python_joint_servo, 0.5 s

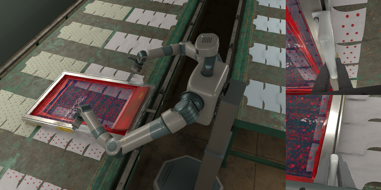R joints 58 47 -70 95 -121 64 40, 708 -272 129, 38 18 -91, 14 -98 -13, 17. L joints 52 38 -52 79 44 -71 41, 795 337 133, 47 0 -88, -14 99 -7, 16. Torso joints 841. Base. Camera -139 1219 1630, 31 -64 -70, -89 -45 2
right.servo_j([1.004, 0.818, -1.219, 1.655, -2.113, 1.118, 0.707])
right.gripper.move(0.017)
left.servo_j([0.903, 0.658, -0.904, 1.386, 0.770, -1.241, 0.715])
left.gripper.move(0.016)
torso.move(0.841)
base.move(0.000, 0.000, 0.000)

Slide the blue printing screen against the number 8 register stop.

right.servo_j([1.001, 0.951, -1.188, 1.500, -1.955, 1.019, 0.416])
right.gripper.move(0.000)
left.servo_j([0.928, 0.477, -0.949, 1.395, 0.639, -1.277, 0.864])
left.gripper.move(0.000)
torso.move(0.842)
